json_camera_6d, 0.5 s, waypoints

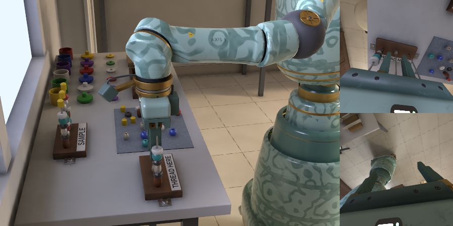R 130 -507 1577, 1 90 44, -2 -44 90, 110. L -30 70 880, 0 90 44, -14 -44 89, 28. Camera 520, -1 -90 -44
{"right": {"position": [0.130, -0.507, 1.577], "rotation": [-1.000, 0.015, -0.017, -0.022, -0.442, 0.897], "gripper": 0.110}, "left": {"position": [-0.030, 0.070, 0.880], "rotation": [-0.990, 0.063, -0.126, -0.141, -0.437, 0.888], "gripper": 0.028}}

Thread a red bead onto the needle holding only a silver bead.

{"right": {"position": [0.130, -0.507, 1.578], "rotation": [-1.000, 0.015, -0.017, -0.022, -0.442, 0.897], "gripper": 0.110}, "left": {"position": [-0.025, -0.034, 0.857], "rotation": [-0.989, 0.053, -0.134, -0.144, -0.427, 0.893], "gripper": 0.028}}
